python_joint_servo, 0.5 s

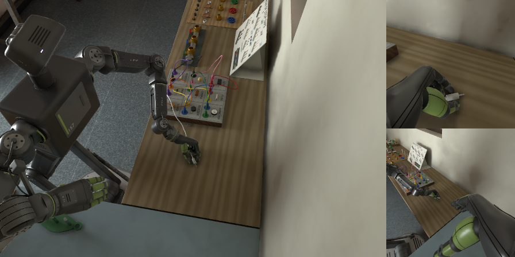R joints 72 74 -24 106 -52 98 -162, 323 -280 452, -31 39 -87, 77 64 1, 96, tips 15 -12 123, 21 106 124, 4 106 125, -13 107 122, -28 104 102. L joints 45 47 -87 106 -10 -57 151, 512 154 13, 47 -53 -71, -76 -65 -1, 8, tips 17 -30 125, 15 -63 126, 7 -43 74, -10 -40 66, -21 -39 59. Torso joints 470. Base. Camera 722 -526 1247, -18 56 -81, 94 34 2
right.servo_j([1.254, 1.285, -0.421, 1.844, -0.914, 1.708, -2.832])
right.gripper.move(0.096)
right.move_thumb(0.015, -0.012, 0.123)
right.move_index(0.021, 0.106, 0.124)
right.move_middle(0.004, 0.106, 0.125)
right.move_ring(-0.013, 0.107, 0.122)
right.move_little(-0.028, 0.104, 0.102)
left.servo_j([0.792, 0.825, -1.521, 1.855, -0.180, -1.003, 2.632])
left.gripper.move(0.008)
left.move_thumb(0.017, -0.030, 0.125)
left.move_index(0.015, -0.063, 0.126)
left.move_middle(0.007, -0.043, 0.074)
left.move_ring(-0.010, -0.040, 0.066)
left.move_little(-0.021, -0.039, 0.059)
torso.move(0.470)
base.move(0.000, 0.000, 0.000)

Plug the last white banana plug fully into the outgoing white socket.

left.servo_j([0.789, 0.824, -1.523, 1.854, -0.180, -1.004, 2.632])
left.gripper.move(0.000)
left.move_thumb(0.015, -0.036, 0.124)
left.move_index(0.017, -0.054, 0.126)
left.move_middle(0.006, -0.043, 0.074)
left.move_ring(-0.010, -0.040, 0.065)
